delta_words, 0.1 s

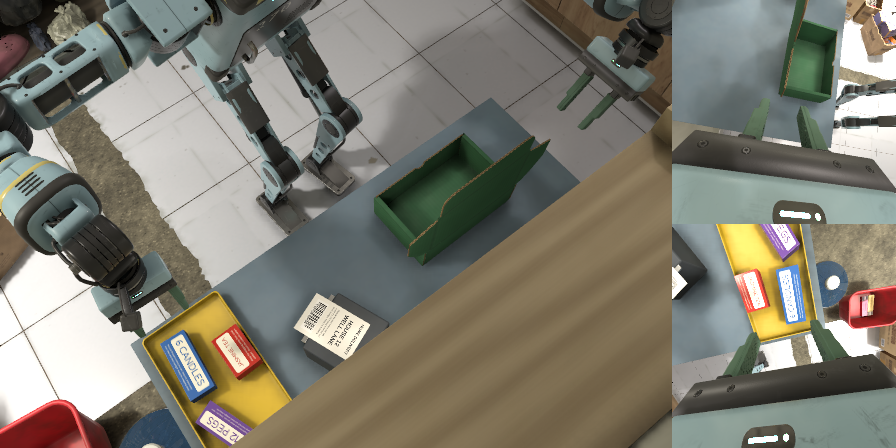R -344 962 273, 13 97 -19, -82 0 -57, 71. L 368 911 611, -52 77 -37, -60 -2 80, 39. Base. Camera 1914, -5 91 41, 100 6 0

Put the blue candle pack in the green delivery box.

R down 47 near 21 tipnear 1 cw 1 tipright 1 close 4 L right 0 B500500500
